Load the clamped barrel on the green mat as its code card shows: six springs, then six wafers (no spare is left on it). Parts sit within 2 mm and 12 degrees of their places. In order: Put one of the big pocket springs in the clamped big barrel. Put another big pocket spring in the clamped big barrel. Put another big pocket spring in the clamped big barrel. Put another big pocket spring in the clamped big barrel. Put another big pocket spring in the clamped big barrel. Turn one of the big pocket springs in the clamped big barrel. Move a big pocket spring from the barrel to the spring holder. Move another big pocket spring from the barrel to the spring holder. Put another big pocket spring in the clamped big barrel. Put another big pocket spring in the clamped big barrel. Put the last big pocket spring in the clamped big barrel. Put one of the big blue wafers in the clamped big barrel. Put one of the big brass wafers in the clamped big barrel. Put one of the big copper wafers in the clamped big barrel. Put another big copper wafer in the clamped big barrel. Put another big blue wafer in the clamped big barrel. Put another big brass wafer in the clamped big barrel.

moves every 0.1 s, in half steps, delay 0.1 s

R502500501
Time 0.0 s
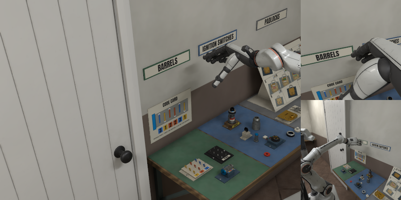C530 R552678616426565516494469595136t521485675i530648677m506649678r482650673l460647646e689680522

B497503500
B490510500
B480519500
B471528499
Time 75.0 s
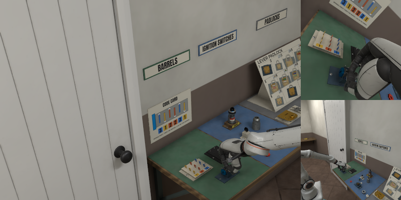C530 R563778576495599513464486592000t525556654i527575656m509563594r486559584l469558576e653674477

Rt500501500m500500501
Rr500500501l501499501
Rm500500502
Rr500499501
Rt500499500i500502500m499500503r500499502l501500502
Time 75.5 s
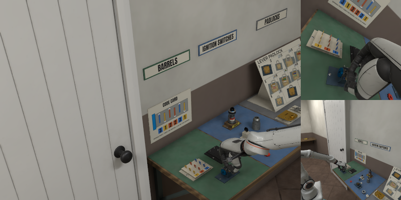C530 R563778576495599513464486592000t525556654i527575656m510563596r486559585l470557577e653674477

Rt500496500i499505500m499498505r500499506l500500504
Rt500494501i499507501m500498506r500499507l500500505
Ri499506501m500499505r500499506
Rm500500503r500500503l500500502
Rm500501503l500499502
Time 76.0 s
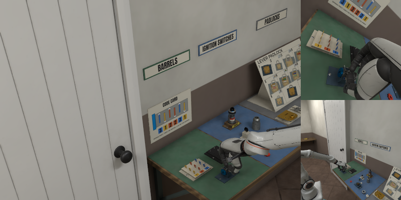C530 R563778576495599513464486592000t524551655i526582657m509561602r486557592l469557582e653674477

Rr500500501
Rl501499501
R500498500500498500500l501499501
R500498500500496500500l501500501
R500498500500494500500
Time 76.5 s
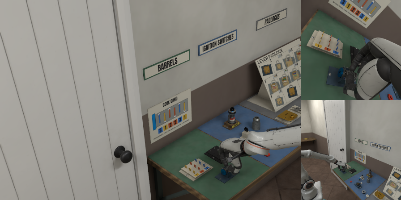C530 R563778576495599513463486592001t524550655i525584657m509561605r486557594l470555584e653674477

hold
R501498498500496500500
R501498498500494500500
hold
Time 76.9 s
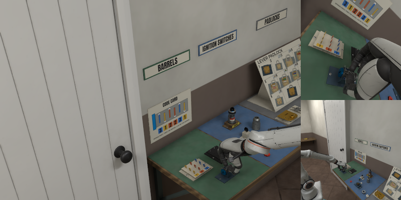C530 R563777576495599513460486590001t524550655i525584657m509561605r486557594l470556585e653674477

R500500500500496500500
R500500500500496500500
R500498500500496500500
R502498501500496500500
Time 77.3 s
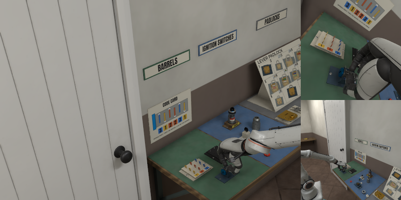C530 R563778576495599513457486589001t524550655i525584657m509561605r486557594l470556585e654674477

R502498501499496502500
R501500498499496502500
R501498498500496500500
R500498500500496500500
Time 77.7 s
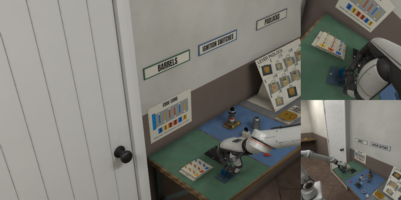C530 R563777576494599513454486588001t524550655i525584657m509561605r486557594l470556585e654674476

hold
R500500500500496500500
hold
R502498501500498500500
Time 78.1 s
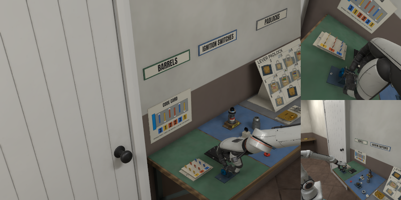C530 R562777576494599513452486586001t524550655i525584657m509561605r486557594l470556585e654674476

R502498501500496500500
R500498500
R501498498500498500500
R501498498500498500500
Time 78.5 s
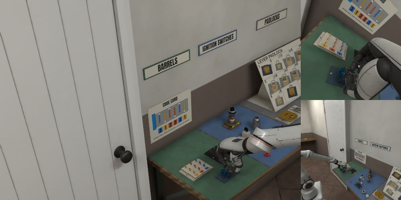C530 R562777576493599513450486585001t524550655i525584657m509561605r486557594l470556585e654674476

R500498500500496500500
hold
R500500500500498500500
R500500500499498502500
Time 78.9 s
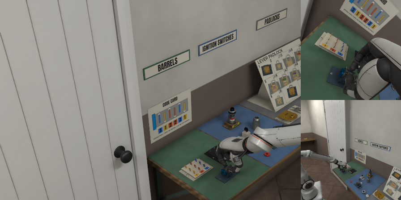C530 R562777576493599513448486584001t524550655i525584657m509561605r486557594l470556585e654674476

R502498501500496500500
R502498499
R501498498500498500500
R499500498
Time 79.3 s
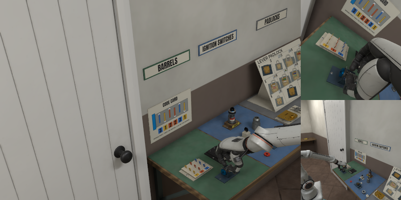C530 R562777575493599512446486583001t524550655i525584657m509561605r486557594l470556585e654674475

R497502497
hold
hold
hold
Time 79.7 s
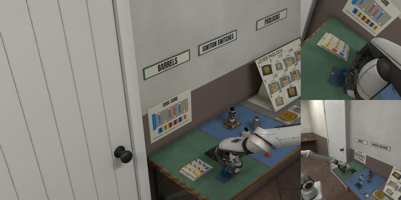C530 R561777575493599512446486583001t524550655i525584657m509561605r486557594l470556585e654674476

Rt500501499i500499499
R500502500t500504498i500496498m500500498r500500497l500500498
R500504500t500501500i500499500m500501500r500500499l500500499
Rt500502499i500498499m500500499r500500498l500500499
Rt500502499i500498499m500500496r500500496l501500496
R502502501t500502500l501501496
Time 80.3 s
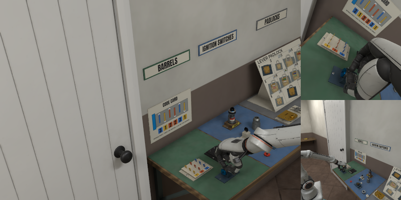C530 R561778575493599512446486583000t524552654i526582656m509562604r486557593l470556584e653674476

Rt500502500m500500495r500500496l501501496
Ri500499500m500500496r500501496l500501497
Rt500502500i500499500m500500496r500501496l500501497
Ri500499500m500500496r500501496l500501497
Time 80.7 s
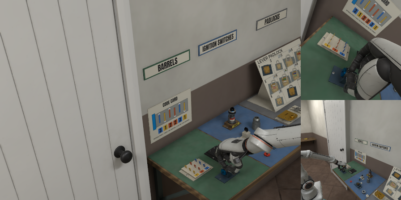C530 R561778575493599512446486583000t524554653i526579655m509562598r486557587l470557578e653674476

Ri500499500m500500496r500501497l500501497
Rt500502500m500501497r499501497
Ri500499500m500501497r499502498
Rt500503500m500501498
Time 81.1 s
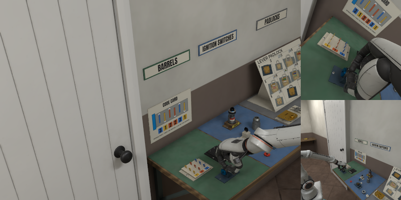C530 R561778575493599512446486583000t524554653i526578655m510563592r486559582l469558574e653674476

hold
Ri500499500
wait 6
Rr501501499
hold
hold
Ri500499500
Rt500503499
Rr499500500
hold
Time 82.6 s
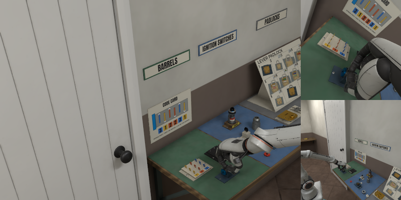C530 R562778575493599512446486583000t524555653i526576655m510563591r487561581l469558574e653674476

Rt500502500i500499500
Rt500499502i500500502m499499514r500497513l501497510
Rt500502502i500497502
Rt500500501i500499500r500498509
